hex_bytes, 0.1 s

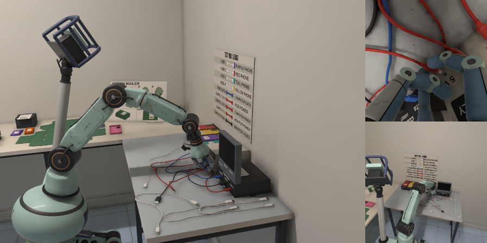R 91 692 1429, 26 96 10, 89 -28 36, 19, tips 0 28 101, 12 4 134, -12 2 134. Base. Camera 710, -1 30 95, 100 2 0

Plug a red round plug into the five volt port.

80282780A800800800F7E800800800800800800800800800800800800
